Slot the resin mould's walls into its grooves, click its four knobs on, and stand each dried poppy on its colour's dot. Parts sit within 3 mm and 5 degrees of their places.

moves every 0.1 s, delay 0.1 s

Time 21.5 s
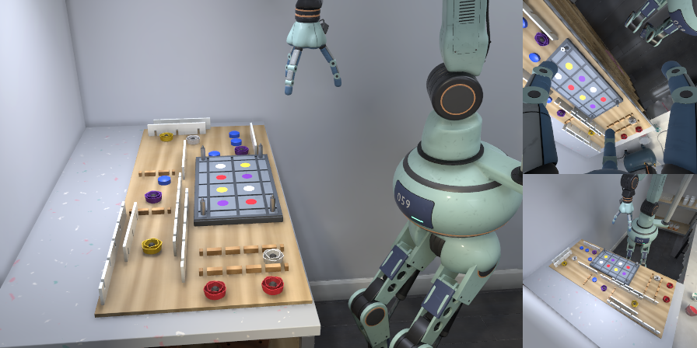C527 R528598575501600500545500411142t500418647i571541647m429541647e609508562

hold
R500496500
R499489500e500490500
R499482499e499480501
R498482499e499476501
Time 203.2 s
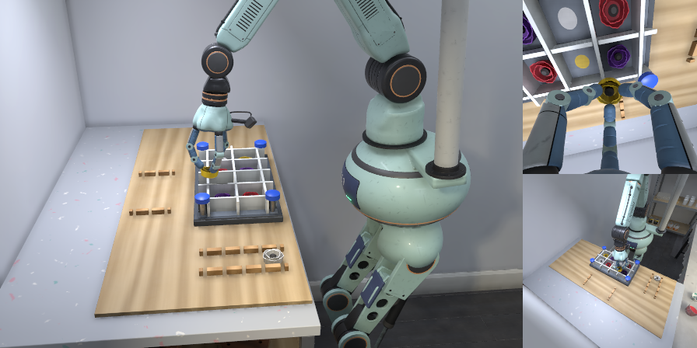C527 R472641547489598486442483421027t500480647i519511647m480511647e535513567

R514513523499506500500
R507515511
R502511503500501499500
R500503501
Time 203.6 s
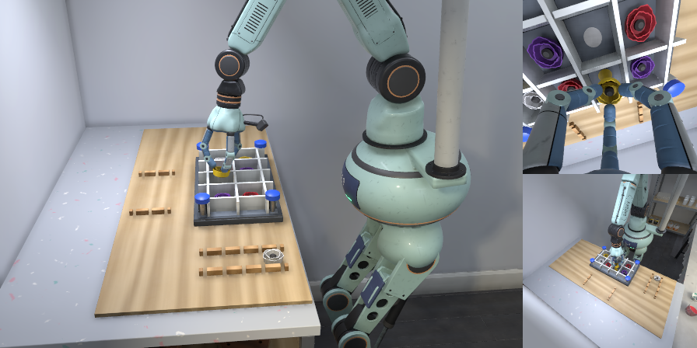C527 R476646554489598485437482425027t500480647i519511647m480511647e534514569

hold
hold
R500509499
R500516499
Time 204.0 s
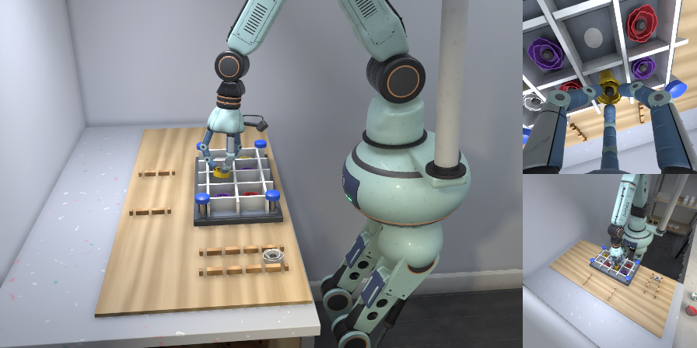C527 R476649554489598485437482425027t500480647i519511647m480511647e533514569

R500517500
R500513500
R500509500
R500505500
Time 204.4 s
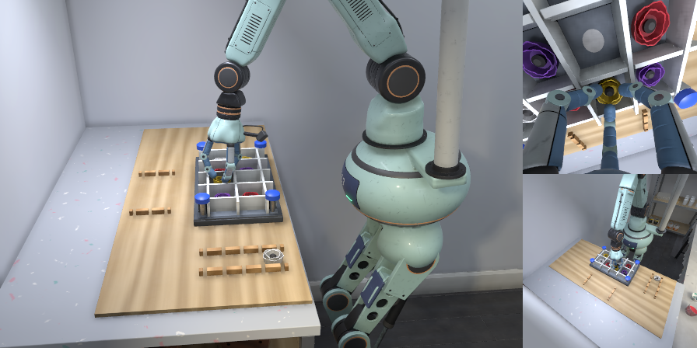C527 R476654554489598485437482425027t500480647i519511647m480511647e528518569

hold
R500501500
hold
hold
hold
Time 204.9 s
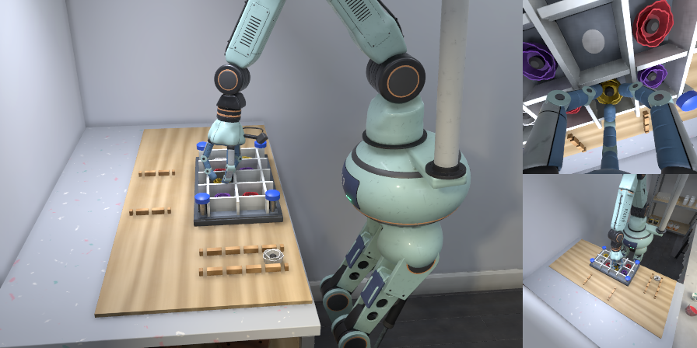C527 R476654554489598485437482425027t500480647i519511647m480511647e528518569

Rt500502499i497498498m503499499
Rt500498499i500500499m500500499
Rt500496500i502501500m498501500
Rt500495500i503502500
hold
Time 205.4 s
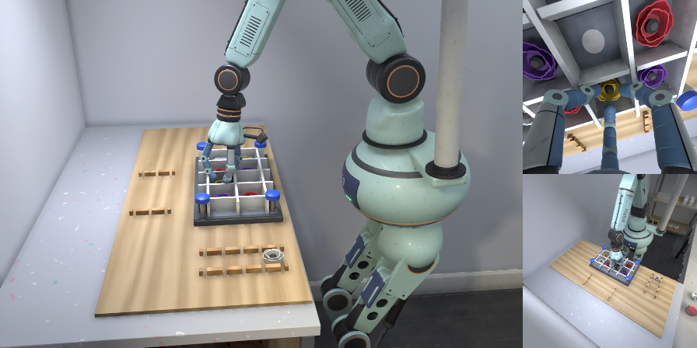C527 R476654554489598485437482425031t500476646i520512646m479512646e528518569

Rt500499500
hold
hold
R501486499t500497500i503502500m497502500
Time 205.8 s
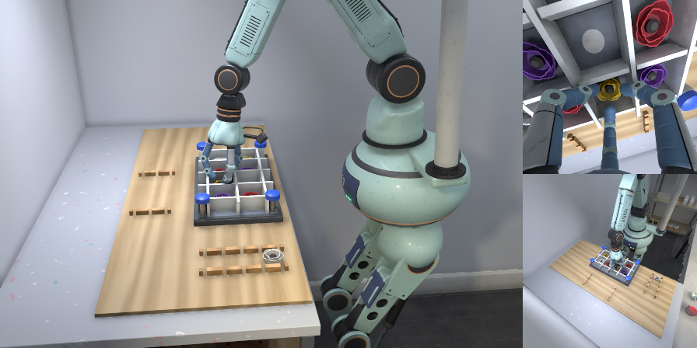C527 R476654554489598485437482425033t500475646i521513646m479512646e528518569

R502474494t500496501i504502501
R510476477501499499500t500497500i502501500
R517487460503499498500t500499500
R520494451503500498500
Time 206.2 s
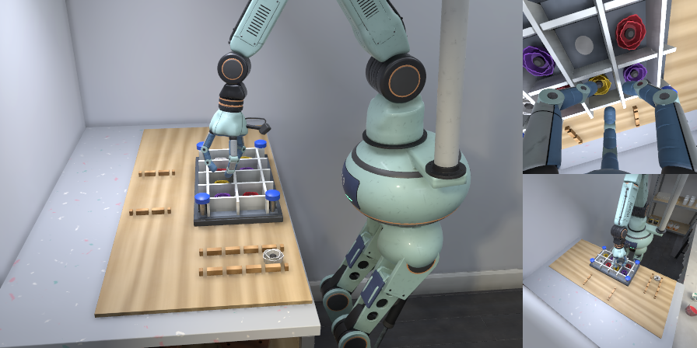C527 R480645545490599488437484424039t500472646i524514647m476514646e536513565

R521498451503500497500
R521499451502499497500
R520500451502499497500
R521500450502500497500
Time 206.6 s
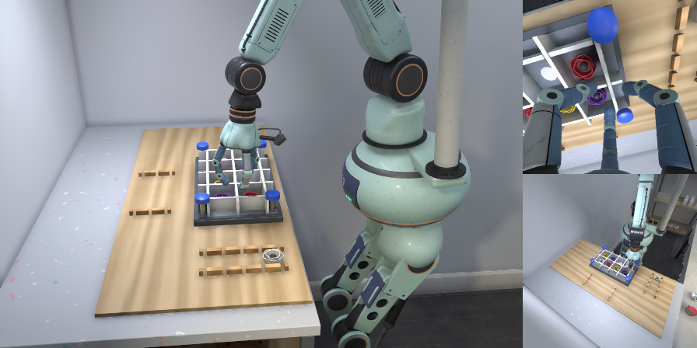C527 R489645523494600492438490423039t500472646i524514646m476514646e539513555

R521500450502500498500
R521500450502499498500
R521501450503499497500
R520503451502500497500
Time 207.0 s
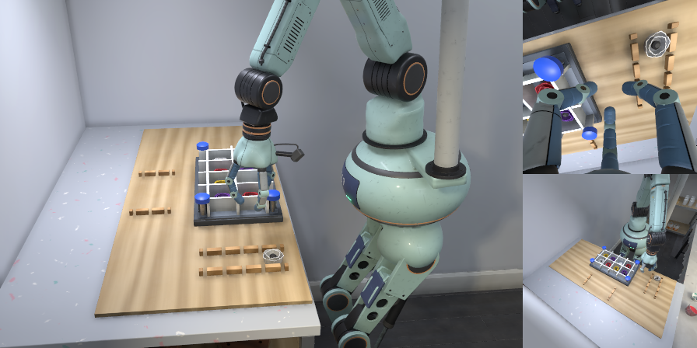C527 R498645502497600497438496422040t500472646i524514646m476514646e540516544

R520507453502500497500
R517516460502499498500
R513525468501499498500
R507527482
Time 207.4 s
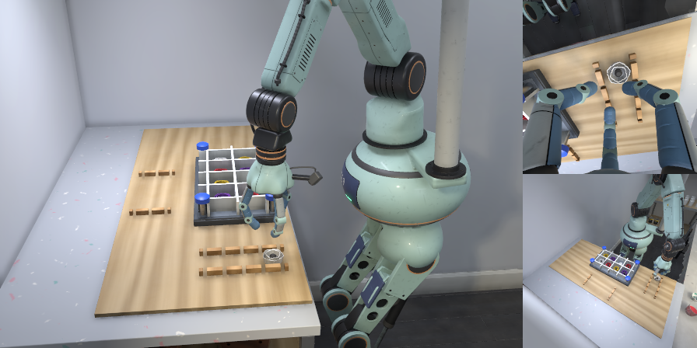C527 R506652484500600501438501421040t500472646i524514646m476514646e539523531

R502522495
R500513501
R500504501
hold
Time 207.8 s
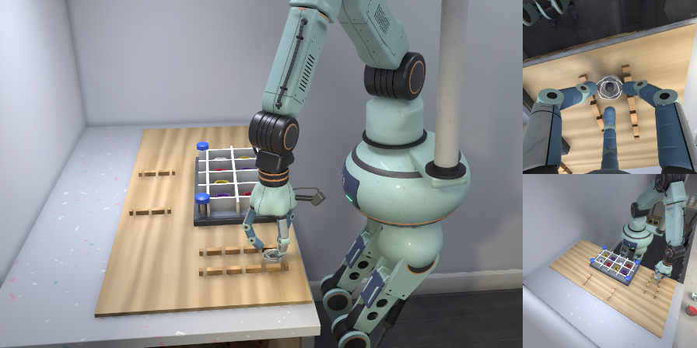C527 R506658483501600500438501421040t500472646i524514646m476514646e537527528

hold
R500507500
R500513500t500505500i496498500m504498500
R500510500t500510500
Rt500505500i496498500m504498500
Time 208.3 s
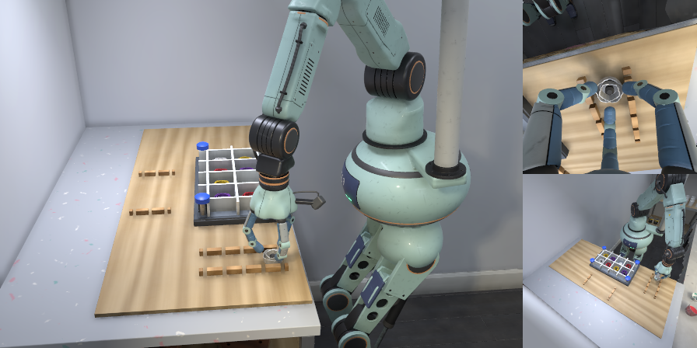C527 R506661483501600500438501421033t500476647i522513646m478513647e536529526

Rt500505500i496498500m499500500
Ri496497500m499500500
Rt500501500i498499500m501500500
Rt500503498i496497498m506497498
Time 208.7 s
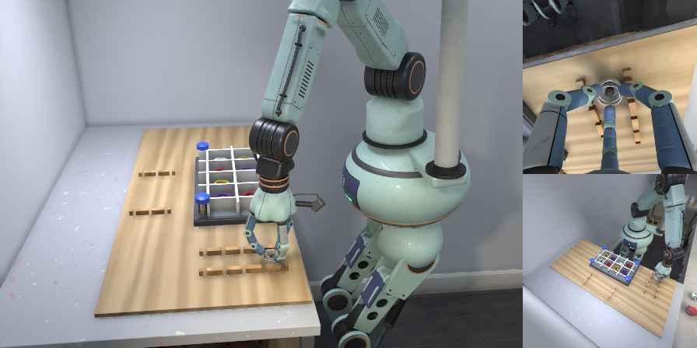C527 R507661483501600500438501421027t500480647i519511647m480512646e536529526

Ri496497498
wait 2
R500500501
hold
R500499500
R500496500
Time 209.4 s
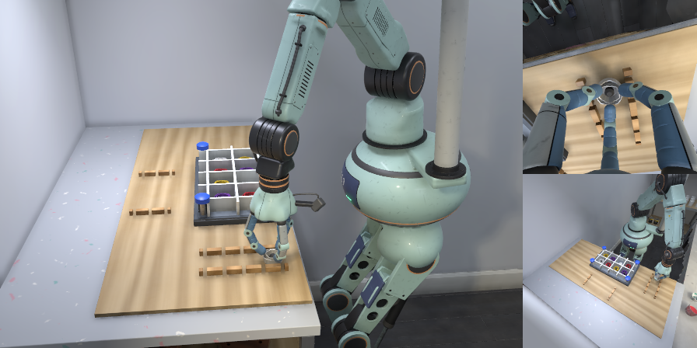C527 R507661483501600500438501421027t500480646i519511646m480512646e536529526

R500484501
R500472504500500501500
R498464513
R496461524499500501500
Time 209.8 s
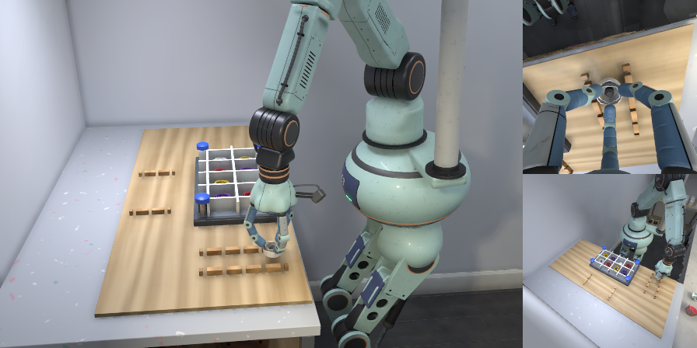C527 R506650485500600500438500421027t500480646i519511646m480512646e540522532

R493468536498501501500
R492479544498501502500
R491490548498500502500
R491496550498500502500
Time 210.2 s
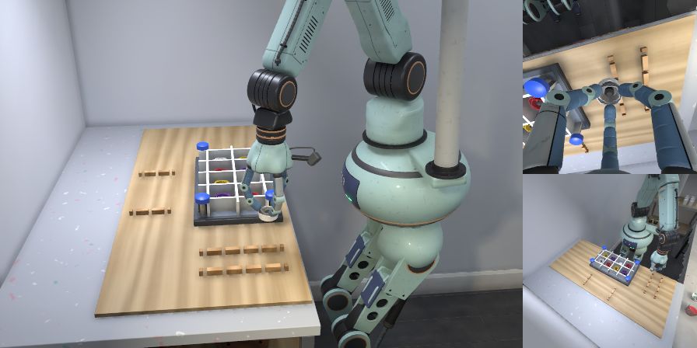C527 R503640503497600496438495422027t500480646i519511646m480512646e545512548

R491499551497501502500
R491500551497501503500
R491500551498501503500
R491500551498500502500
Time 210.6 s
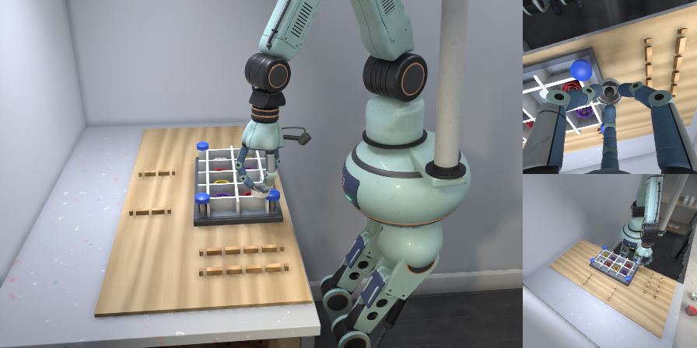C527 R499640523494599491437489423027t500480646i519511646m480512646e548508559

R491501551498500502500
R491502551498501502500
R492506549498501502500
R492509543498500503500
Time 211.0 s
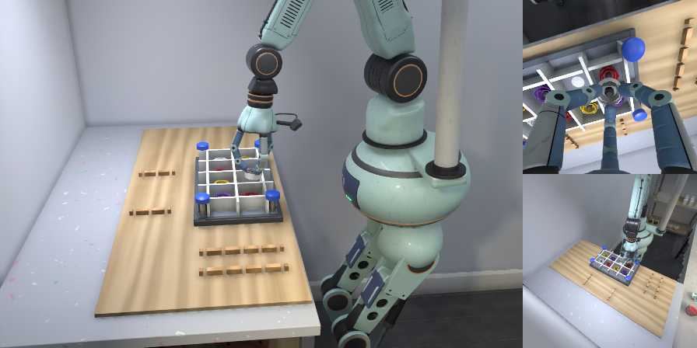C527 R495640545491599487437484424027t500480646i519511646m480512646e548507568

R495513529
R497515515
R499511505
hold
